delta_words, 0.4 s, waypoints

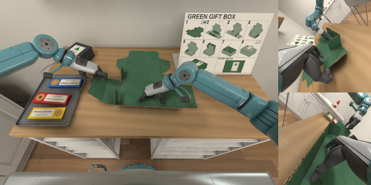R 58 498 303, -3 100 1, -100 -3 8, 74, tips 14 -17 119, 16 100 125, 6 44 74. L -193 427 372, 13 99 11, -99 13 2, 27, tips 16 -18 106, 16 -77 108, 6 -44 75. Base. Head 0 54. Camera 510, 0 81 58, 100 0 0

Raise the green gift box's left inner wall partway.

R right 3 down 9 tipright 2 close 15t500500500i501490502m500500500 L right 60 up 46 near 4 tipaway 0 open 1t500501500i500500500m500500500 B500500500
